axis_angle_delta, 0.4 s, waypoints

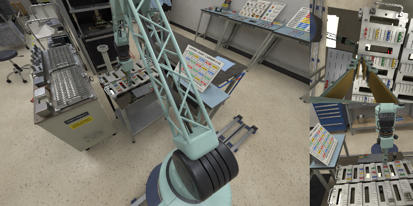R 870 -108 81, 0 0 -100, 100 7 0, 6. Camera 43 167 795, 53 -36 -77, -56 -83 0

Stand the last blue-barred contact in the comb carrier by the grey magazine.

position: 0.4 0.0 -0.4; gripper: 0.0
